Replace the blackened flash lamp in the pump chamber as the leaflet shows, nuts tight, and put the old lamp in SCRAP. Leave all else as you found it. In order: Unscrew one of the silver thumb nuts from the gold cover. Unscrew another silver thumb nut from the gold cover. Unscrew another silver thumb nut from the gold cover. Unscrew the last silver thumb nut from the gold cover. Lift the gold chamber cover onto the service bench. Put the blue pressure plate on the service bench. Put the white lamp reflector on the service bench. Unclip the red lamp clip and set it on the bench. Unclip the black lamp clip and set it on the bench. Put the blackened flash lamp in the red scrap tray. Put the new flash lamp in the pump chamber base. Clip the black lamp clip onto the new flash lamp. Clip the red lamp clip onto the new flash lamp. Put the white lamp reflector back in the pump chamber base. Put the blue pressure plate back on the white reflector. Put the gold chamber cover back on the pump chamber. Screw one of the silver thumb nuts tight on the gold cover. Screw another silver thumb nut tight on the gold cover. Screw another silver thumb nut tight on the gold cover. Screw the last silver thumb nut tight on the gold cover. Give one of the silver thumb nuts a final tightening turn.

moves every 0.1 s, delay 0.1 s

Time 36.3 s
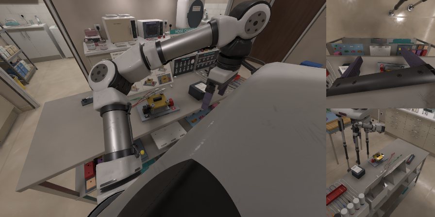C544 R545564328500600500427500432110e461539320

hold
R500498500
R500491500e500491500
R500483500e500483500
R500477500e500478500
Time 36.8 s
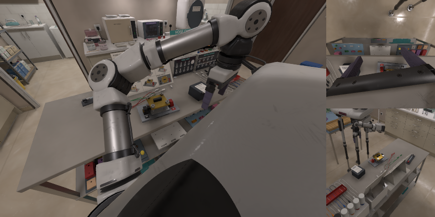C544 R545564328500600500427500432110e461540320

R500474500e501476499
R500476500e501477499
R500480500e500480500
R500480500e500480500
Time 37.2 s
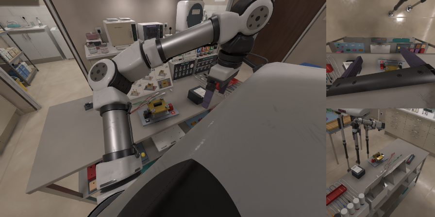C544 R545562328500600500427500432110e462539320

R500480500e500480500
R500481500e500481500
R500484500e499483501
R500490500e498486501
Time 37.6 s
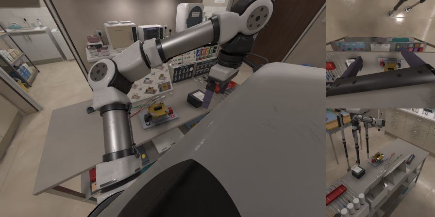C544 R545563328500600500427500432110e462538320

hold
hold
hold
hold
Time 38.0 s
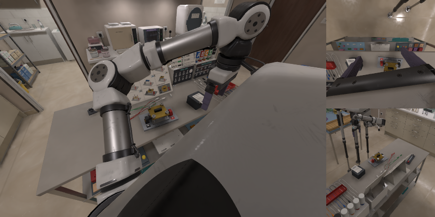C544 R545564328500600500427500432110e461539320

hold
B502498500
B511492500
B523482500
B533474500
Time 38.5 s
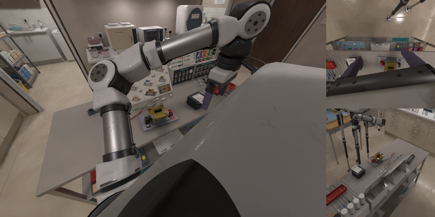C544 R545564328500600500427500432110e461539323

B540468499
B542467499
B539469500
B532475500
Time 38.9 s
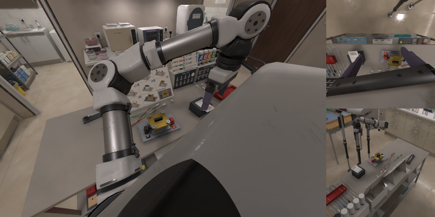C544 R545564328500600500427500432110e461539323

B522483500
B510492500
hold
hold
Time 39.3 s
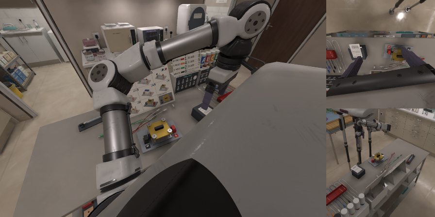C544 R545564328500600499427499432110e461539320

hold
hold
hold
hold
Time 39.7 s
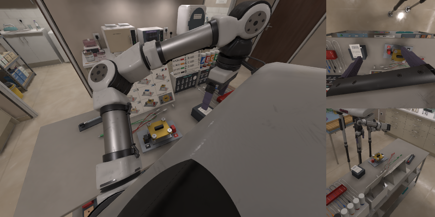C544 R545564328500600500427500432110e461539320

R482500504500510500460
R464500509501521500460e469509493
R452500511501527500460e459507486
R449500511500529500460e456501478
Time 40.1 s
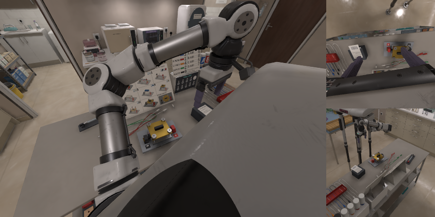C544 R532564331500600501412500453091e450542317

R449501512500530500460e457498473
R451505511500530501460e460500473
R461520509500530501468e467509480
R473536506500529501500e473514485
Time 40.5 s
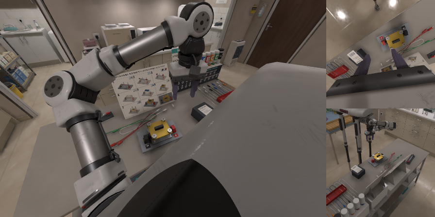C544 R512568336500600500400500496038e433543307

R485546504500529501500e479513488
R492550502500529501500e484515493
R496551501500530500500e488525500
R499551500500530500500
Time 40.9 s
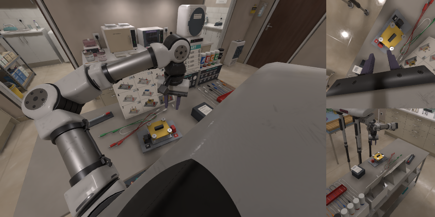C544 R508587337500600500406500534035e425552304

R500551500500529500500
R501548500500527500500
R500537500501521500500
R500524499501514500500
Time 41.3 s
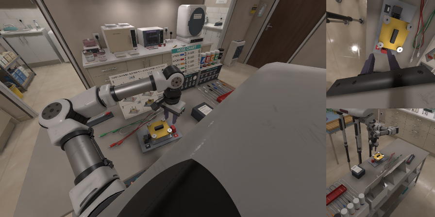C544 R507608337500600499428500569035e423565306

R500511499500507500500
R500503500
hold
R500500500
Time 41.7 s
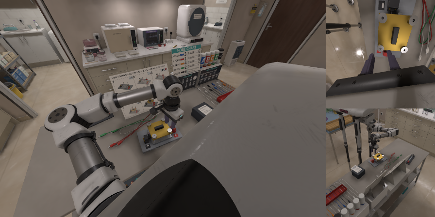C544 R507612337500600500434500576035e423567306

R500501500500501500500
R500508500500503500500
R500515500500506500500
R500519500500509500500
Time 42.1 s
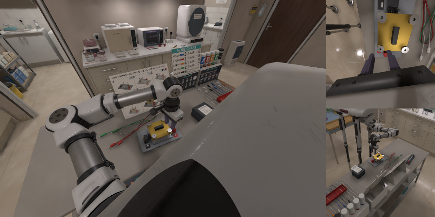C544 R507616337500600500438500579035e423569306

R500520500500509500500
R500519500500506500500
R500517500
R500514500500501500500
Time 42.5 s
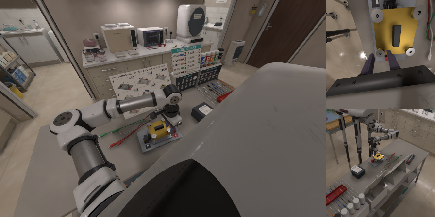C544 R507625337500600500446500584035e422574306

R501510500
R500505499
hold
R500500500
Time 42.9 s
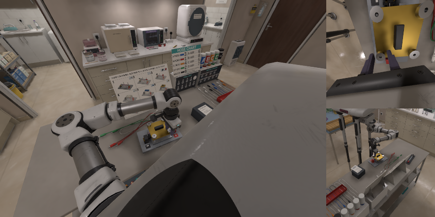C544 R507627337500600500446500584035e422575306

hold
R500500500500500500476
R500500500
hold
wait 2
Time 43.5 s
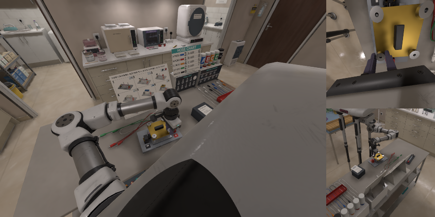C544 R507627337500600500446500584024e422575306

hold
R500500500500497500500
R500500500500479500500
R500500500500459500500
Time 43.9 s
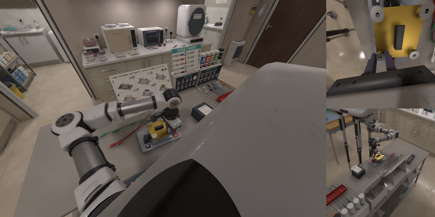C544 R507627337500600500429500571023e422575306

R500500500500447500500
R500500500500443500500
R500500500500441500500e500497500
R500500500500440500500
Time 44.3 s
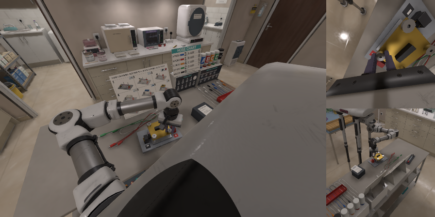C544 R507627337500600500400500504023e422573306

R500500500500440500500
R500500500500440500500
R500500500500440499500
R501500500500440499500
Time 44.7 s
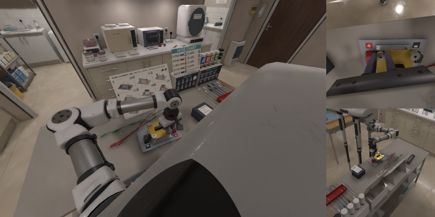C544 R507627337500600500444500417023e422570306

R501500500500441500500
R501500500500441500500
R500500500500440499500
R500500500500440499500
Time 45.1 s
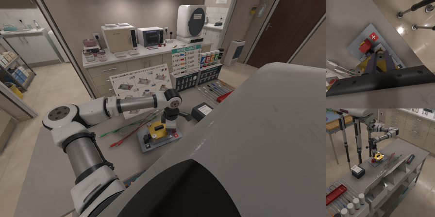C544 R507627337500600500518500402023e423566305

R500500500500440500500
R501500501500440500500
R501500501500440500500
R500500501500440500500
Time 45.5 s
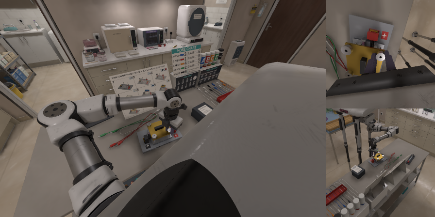C544 R507627337500600500588500453023e423561305

R500500500500440500500e500491498
R500500500500441500500
R500500500500441500500
R500500500500440500500
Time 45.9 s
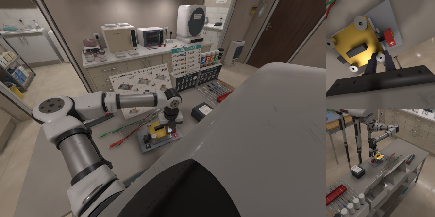C544 R507627337500600500587501550022e424556304

R501500500500440500500
R501500500500440500500
R501500500500440500500
R501500500500445500500
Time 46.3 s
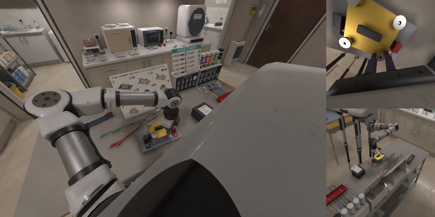C544 R507627337500600499516501599022e426549303

R501500500500465500500
hold
hold
hold
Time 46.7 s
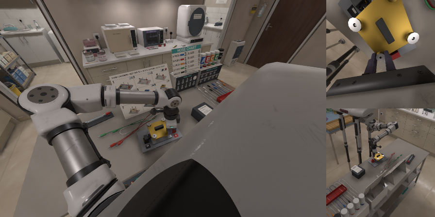C544 R507627337500600500495500600022e426547302

R500500500500500500500
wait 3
R501500500500501500510
R501500500500504500508
R501500500500513500500
R501500500500526500500
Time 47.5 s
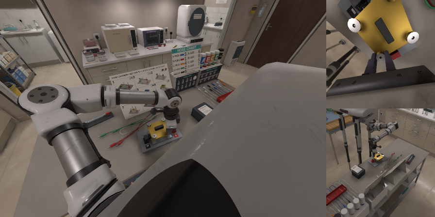C544 R507627337500600500509500600032e426547303

R500500500500541500500
R500500500500553500500
R500500500500558500500
R500500500500560500500e495517502
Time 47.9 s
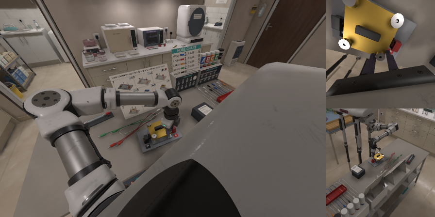C544 R507627337500600499569501572030e425552304

R500500500500560500500
R500500500500560500500
R500500500500560500500
R500500500500559500500
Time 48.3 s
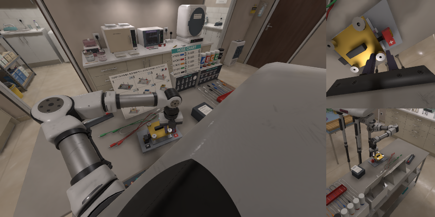C544 R507626337500600499598500480030e424558304

R500500500500559500500
R500500500500560500500e498514502
R500500500500560500500
R500501500500560500500
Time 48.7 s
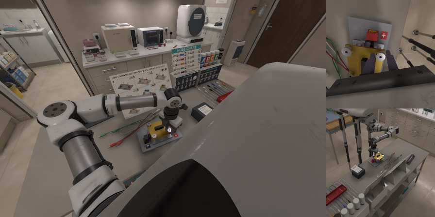C544 R507627337500600499545500411030e423564305

R500500500500560500500
R500500500500559500500
R500500500500559500500e499511501
R500500500500560500500
